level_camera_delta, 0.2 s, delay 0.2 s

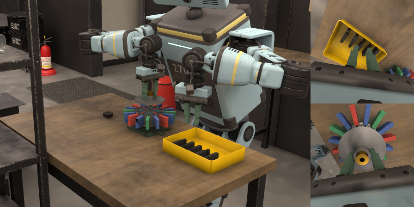R -12 539 1683, -1 100 0, -76 -1 -65, 39. L 132 524 1371, 0 100 -1, -90 0 44, 21. Base. Camera 682, 1 32 95, 100 -2 0

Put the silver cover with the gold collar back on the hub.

R500506500500500500462 L500500500
